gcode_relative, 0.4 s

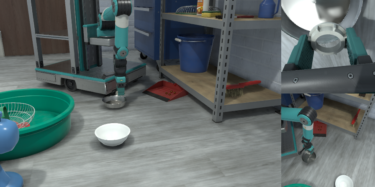R 440 -275 86, -1 0 -100, -65 76 1, 56. Camera 1276 -1507 607, -46 82 -34, 87 49 0

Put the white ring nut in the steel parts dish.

G91 G1 X-16.8 Y-26.9 Z-9.6 A0.5 B-0.6 C-0.5 S45.0
